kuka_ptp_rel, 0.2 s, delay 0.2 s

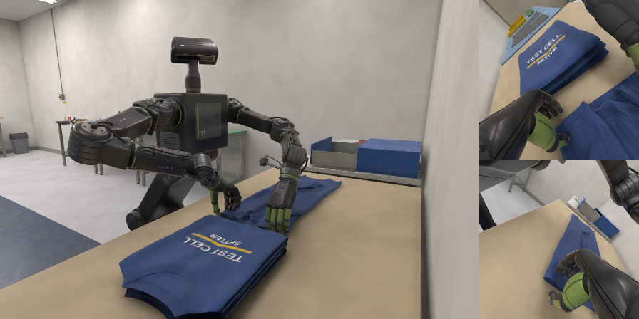R joints 60 73 -90 129 98 -39 -50, 281 -161 833, -1 12 -99, 1 99 12, 39, tips 15 20 124, 21 74 126, 4 74 125, -12 75 122, -28 76 109. L joints 76 -4 -93 56 96 -55 -35, 484 -153 828, 0 12 -99, 0 99 12, 39, tips 15 -20 124, 21 -74 126, 4 -74 126, -12 -75 122, -27 -76 109. Torso joints 403. Base. Camera 814 -888 1202, -53 82 -21, 84 54 0

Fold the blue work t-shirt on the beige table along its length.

R: PTP_REL {A1 -1.00, A2 -0.12, A3 -0.10, A4 -0.97, A5 1.45, A6 0.81, A7 -2.24}
R: GRIP(38.6)
L: PTP_REL {A1 -0.49, A2 -0.20, A3 -0.04, A4 -0.51, A5 -0.18, A6 0.23, A7 -0.37}
L: GRIP(38.8)
